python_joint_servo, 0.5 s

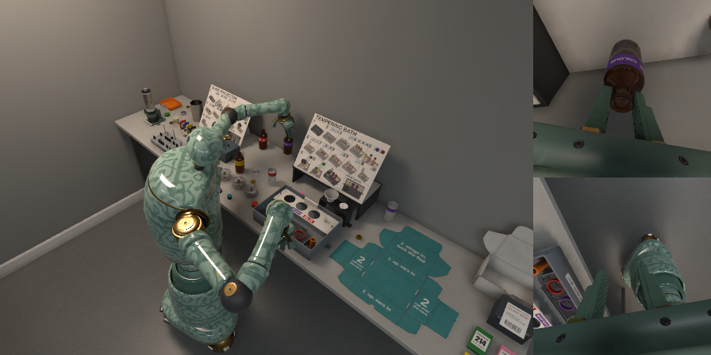R joints 110 60 -78 126 -121 129 -110, 399 -249 1032, 0 0 -100, -75 -66 0, 38. L joints 105 80 -87 77 115 -100 49, 503 613 974, 23 10 -97, -38 93 0, 27. Torso joints 254. Base. Camera 342 -961 2008, 2 76 -65, 100 -2 0
right.servo_j([1.926, 1.049, -1.360, 2.194, -2.111, 2.257, -1.917])
right.gripper.move(0.038)
left.servo_j([1.838, 1.405, -1.510, 1.339, 2.010, -1.751, 0.861])
left.gripper.move(0.027)
torso.move(0.254)
base.move(0.000, 0.000, 0.000)

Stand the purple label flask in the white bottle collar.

left.servo_j([2.053, 1.421, -1.470, 1.616, 2.235, -2.150, 1.282])
left.gripper.move(0.022)
